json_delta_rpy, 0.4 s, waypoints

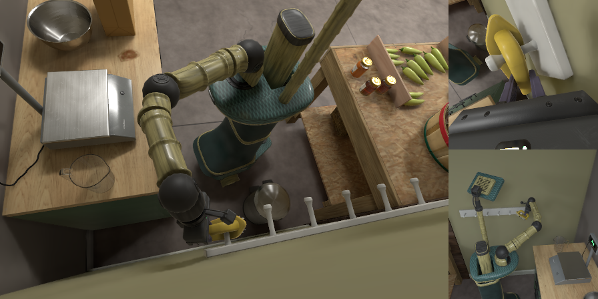R 412 512 327, -21 38 -90, 40 87 27, 26. Camera 479 523 1004, -27 -29 -92, -92 37 15

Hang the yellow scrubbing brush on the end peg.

{"arm": {"position": {"x": 0.2, "y": 0.0, "z": -0.2}, "grip": 0.34}}
